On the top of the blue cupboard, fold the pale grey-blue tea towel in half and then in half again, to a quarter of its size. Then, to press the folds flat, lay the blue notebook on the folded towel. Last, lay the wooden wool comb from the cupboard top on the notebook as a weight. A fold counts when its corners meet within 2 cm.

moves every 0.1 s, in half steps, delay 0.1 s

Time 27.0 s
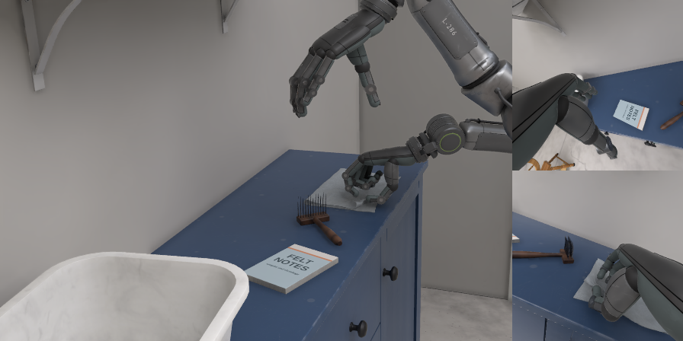C518 R552646637457588482414466539006t521539628i521574630m507551587r488548579l474548568e684615649 L530567553500600500599500516114t518513647i525376648m505376649r485375645l467377622e614574544

Rl500500502
R505500498499500498500
R511500495497500493500l501499501
R516500491495500489500
R519500489494500487500l501499501
R519502489494500487500
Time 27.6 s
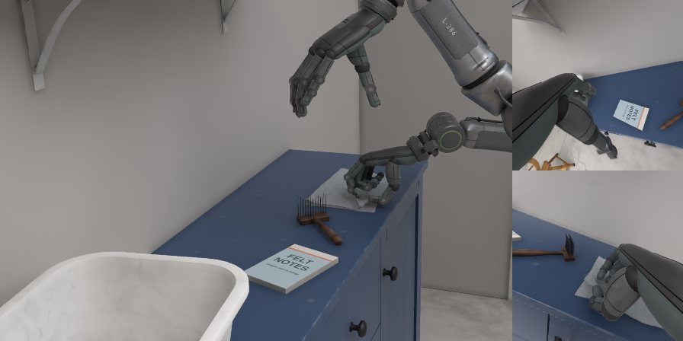C518 R554647636460590480413470539005t521539628i521573630m508552588r488548579l475547570e684615648 L530567554500600500599500516114t518513647i525376648m505376649r485375645l467377622e614574544

R520502491494500487500
R520502491494500487500
R520502491493500485500
R522502490493500485500
R522502490493500485500
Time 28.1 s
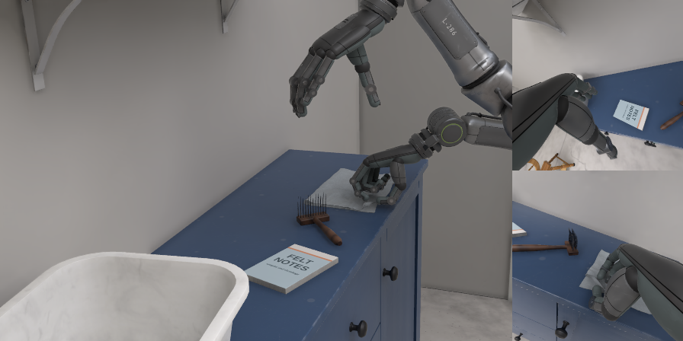C518 R559648634471592476410482541005t521539628i521573630m508552589r488548579l475546571e684615648 L530567553500600500599500516114t518513647i525376648m505376649r485375645l467377622e614574544

R522486490494500487500
R523462488494500487500
R517440490498492490500
R506434493504480494500
R492444497508468499500
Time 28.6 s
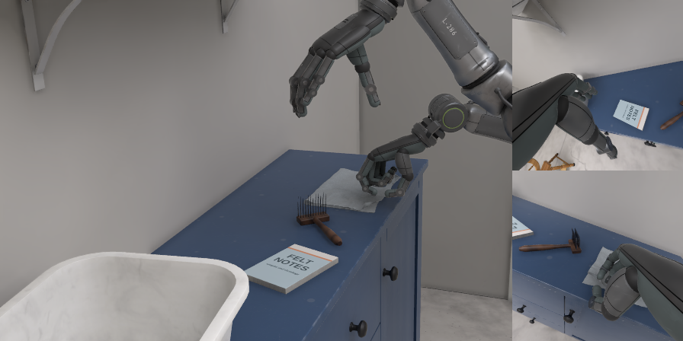C518 R563642632478594472409491539005t521539628i521573630m508552589r488548579l475546571e683615647 L530567553500600500599500516114t518513647i525376648m505376649r485375645l467377622e614574544

R484462498511460500500
R480478500511456500500
R480488500513454501500
R479492498513454501500
R479494498513456501500
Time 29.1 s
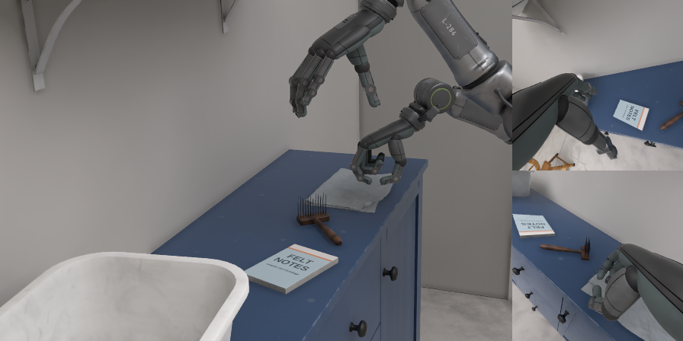C518 R560635632487596475401489509005t521539628i521573630m508552589r488548579l475546571e673615659 L530567554500600500599500516114t518513647i525376648m505376649r485375645l467377622e614574544

R479494498511456500500
R479496498512456501500
R479496498512456501500
R479498498512456501500
R479496498511456500500
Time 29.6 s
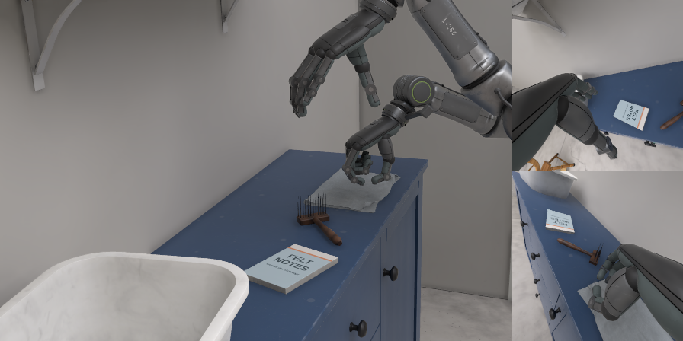C518 R555635632494598482404489475005t521539628i521573630m508552589r488548579l475546571e662612670 L530567554500600500599500516114t518513647i525376648m505376649r485375645l467377622e614574544

R480498500513456499500
R480496500513456501500
R481500497512456501500
R481500497512456501500
R481502497512456501500
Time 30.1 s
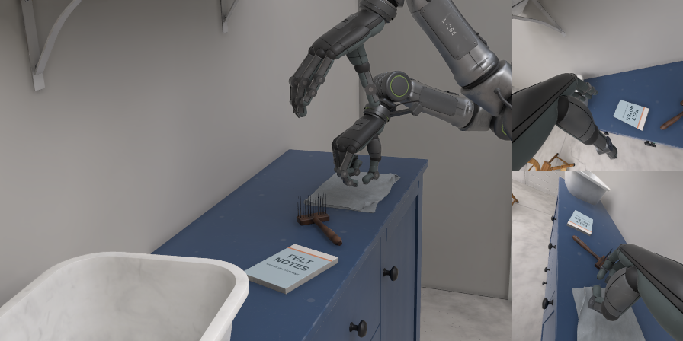C518 R551635632498599490418493444005t521539628i521573630m508552589r488548579l475546571e650609676 L530567554500600500599500516114t518513647i525376648m505376649r485375645l467377622e614574544

R481504497511458500500
R484504498511460500500
R486504498509466500500
R490502498509474500500
R495500498504484500500
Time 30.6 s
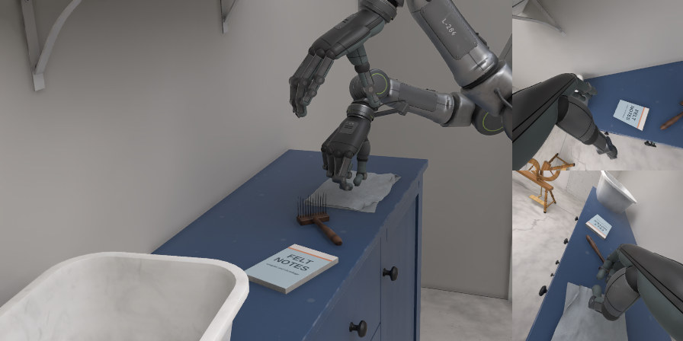C518 R546637632500600499440499420005t521539628i521573630m508552589r488548579l475546571e638605677 L530567554500600500599500516114t518513647i525376648m505376649r485375645l467377622e614574544

hold
hold
hold
R506514504
R509532509
R514550516
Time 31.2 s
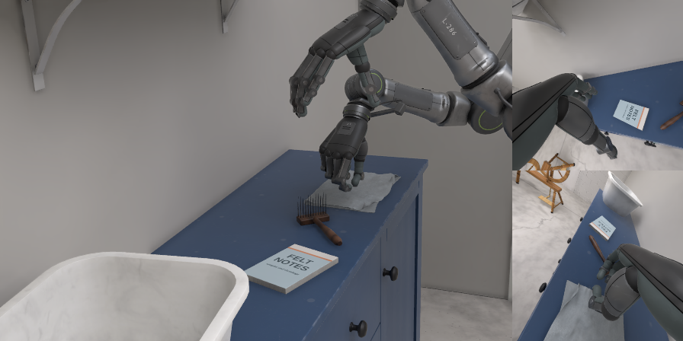C518 R546637632500600499442499418005t521539628i521573630m508552589r488548579l475546571e637604677 L530567554500600500599500516114t518513647i525376648m505376649r485375645l467377622e614574544

R516556517
R525550511
R530536499
R535518491
R535508486
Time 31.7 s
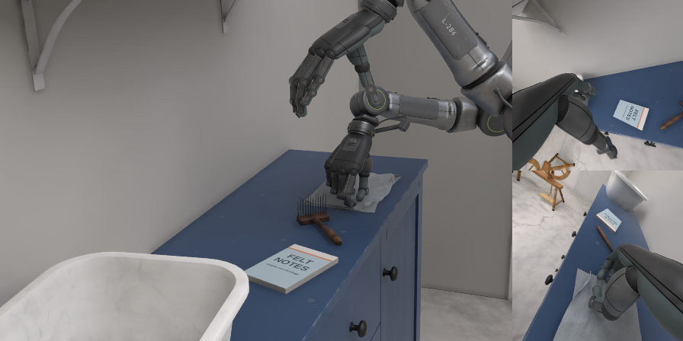C518 R551649635500600499442500418005t521539628i521573630m508552589r488548579l475546571e644607677 L530567554500600500599500516114t518513647i525376648m505376649r485375645l467377622e614574544

R533502485
R529500487
R523498488
R517492488
R507476490
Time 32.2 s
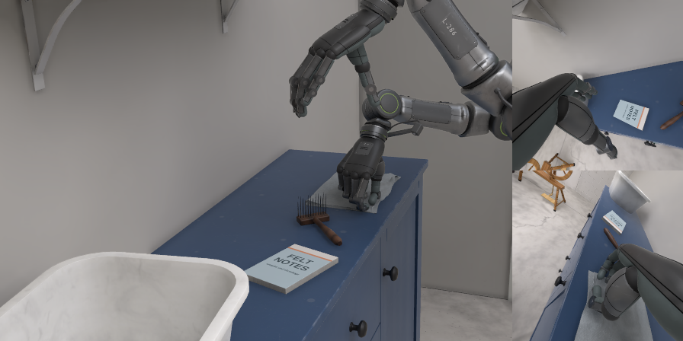C518 R556650633500600499442499418005t521539628i521573630m508552589r488548579l475546571e649609675 L530567553500600500599500516114t518513647i525376648m505376649r485375645l467377622e614574544

R493458494
R470452501
R450458507
R446470511
R454478510
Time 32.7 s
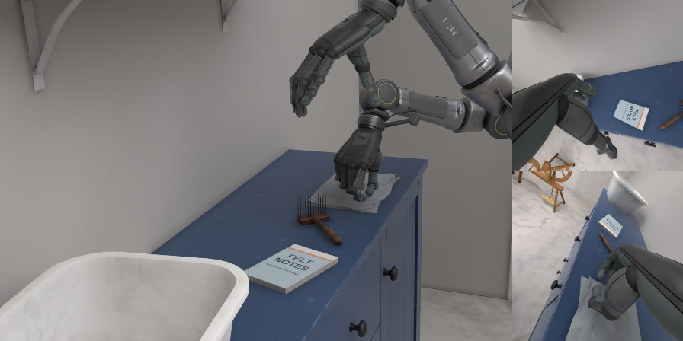C518 R551642632500600499442500418005t521539628i521573630m508552589r488548579l475546571e641606677 L530567554500600500599500516114t518513647i525376648m505376649r485375645l467377622e614574544

R472486506
hold
hold
hold
hold
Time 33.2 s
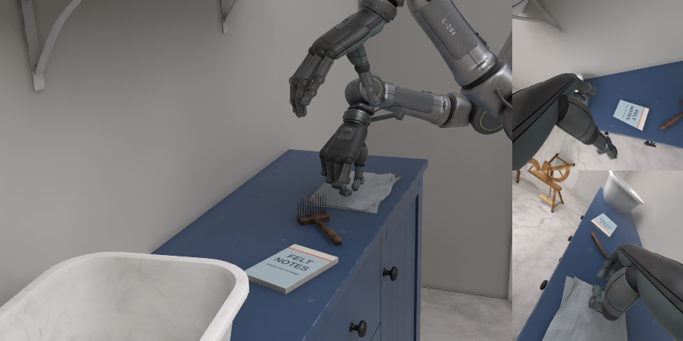C518 R546640634500600499442500418005t521539628i521573630m508552589r488548579l475546571e638604678 L530567554500600500599500515114t518513647i525376648m505376649r485375645l467377622e614574544

hold
hold
hold
R504500498
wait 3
R501512497t500498501i500502500
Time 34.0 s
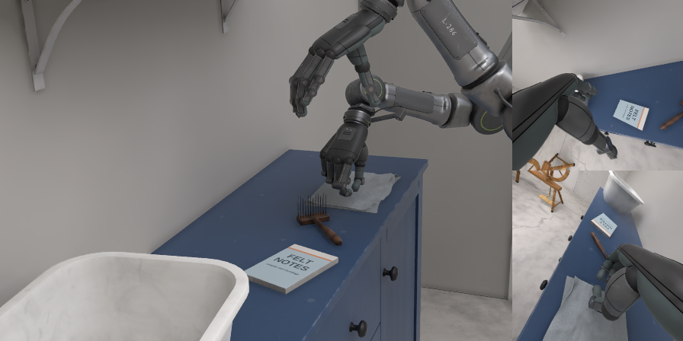C518 R546641634500600499442500418005t521539628i521573630m508552589r488548579l475546571e638605678 L530567554500600500599500516114t518513647i525376648m505376649r485375645l467377622e614574544

R504528498t500494501i500505500
R504540498t499492502i499507500
R504542498t500494501
R504538498t500497499
R504530498
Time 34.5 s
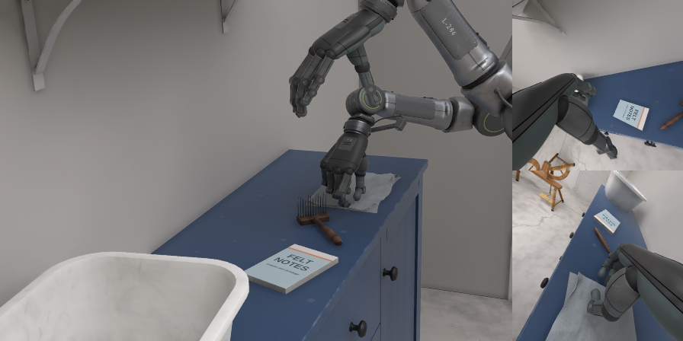C518 R547648633500600499442500418016t520532629i520580630m508552589r488548579l475546571e639605676 L530567554500600500599500516114t518513647i525376648m505376649r485375645l467377622e614574544

R502518499
hold
Ri500501500
hold
Rt500499501
Rt500501501i500499501
R504500500t500504501i500496501
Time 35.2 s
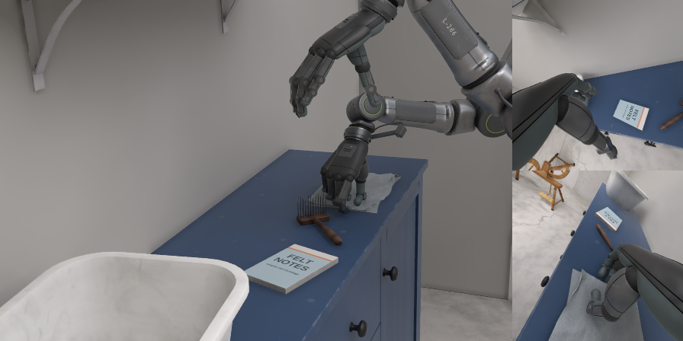C518 R547651633500600499442499418017t520531627i520580629m508552589r488548579l475546571e640606675 L530567554500600500599500516114t518513647i525376648m505376649r485375645l467377622e614574544

R506502504
R507502506t500504500i500495500
R508502507i500495500
R508502507i500495500
R508502507t500501500i500495500
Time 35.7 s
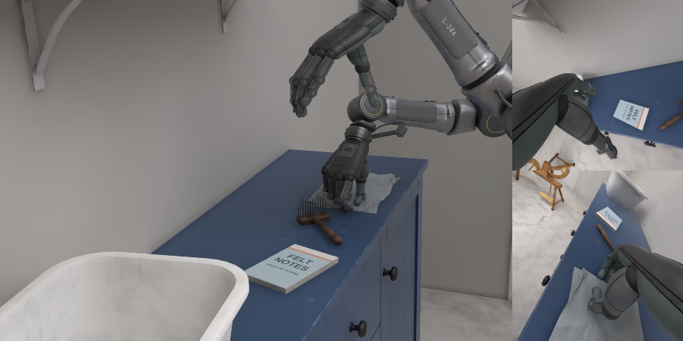C518 R547651634500600499442499418007t520537627i521573629m508552589r488548579l475546571e641606676 L530567553500600500599500516114t518513647i525376648m505376649r485375645l467377622e614574544

R507500506t500502501i500495501
R507502506t500502501
R507502506t500502501i500496501
R508502507t500503500i501495500
R508502507t500503500i501495500
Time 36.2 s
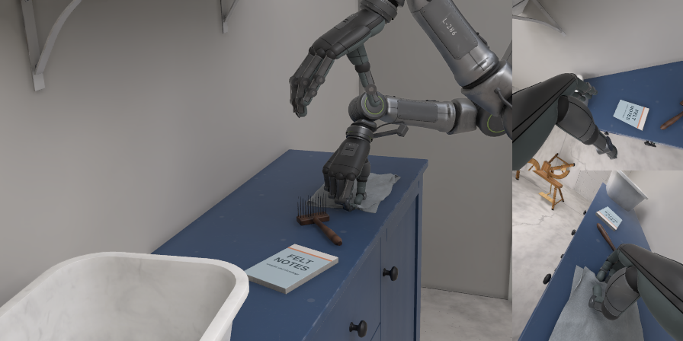C518 R548651636500600499442499418000t521541627i522567630m508552589r488548579l475546571e642606677 L530567553500600500599500516114t518513647i525376648m505376649r485375645l467377622e614574544

R508502507t500503501i500495500
Rt500503501i500496500
R505502502t500503501i500496500
Rt500504500i501495499
Rt501500500i500499500
Rt502508496i502491495m500500498r500500498l500500498
Rt502517491i503484490m500500496r500500496l500500497
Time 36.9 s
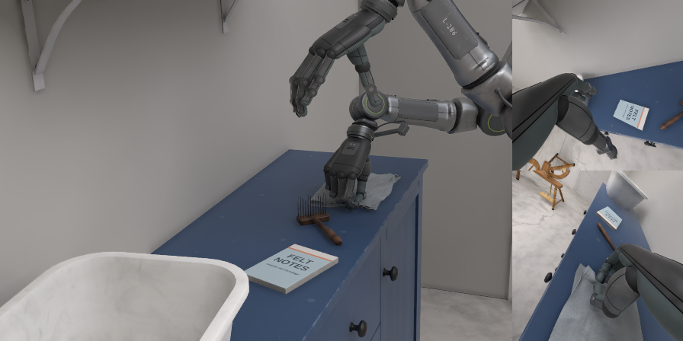C518 R549651636500600499442499418000t521545628i523563630m508552588r488548579l475546571e642606678 L530567554500600500599500515114t518513647i525376648m505376649r485375645l467377622e614574544

R504504500t503522487i504479485l501500497
Rm500500496r500500496l501501497
R504498500m500500496r500500497l501501497
R506482504m500500496r500500497l501501497
R506462508500498500500m500500496r500500497l500500497
